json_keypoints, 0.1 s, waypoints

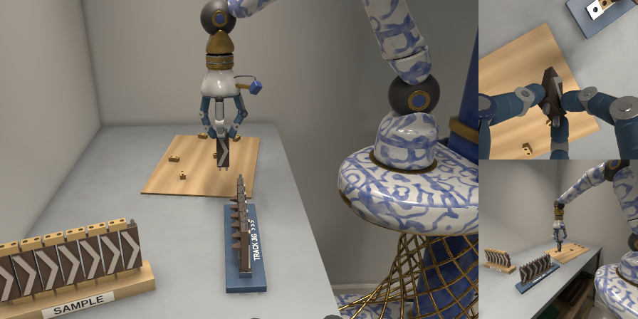R 505 -48 1006, 1 8 -100, 97 23 3, 22, tips 0 -23 147, 10 6 142, -19 13 146. Base. Camera 678 843 1375, -21 -88 -43, -97 24 -1
{"arm": {"points": [504.1, -57.2, 1126.1, 484.9, -52.9, 1005.9, 525.5, -43.2, 1007.0], "thumb": [0.0, -22.5, 146.6], "index": [9.9, 5.8, 141.8], "middle": [-18.8, 12.6, 146.2]}, "base": [0.0, 0.0, 0.000]}

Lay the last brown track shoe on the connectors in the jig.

{"arm": {"points": [497.0, -18.2, 1125.0, 486.0, -19.0, 1004.7, 507.9, -3.1, 1005.7], "thumb": [0.0, -13.7, 143.3], "index": [9.5, 5.5, 141.9], "middle": [-12.8, 0.6, 141.2]}, "base": [0.5, -0.8, 0.000]}
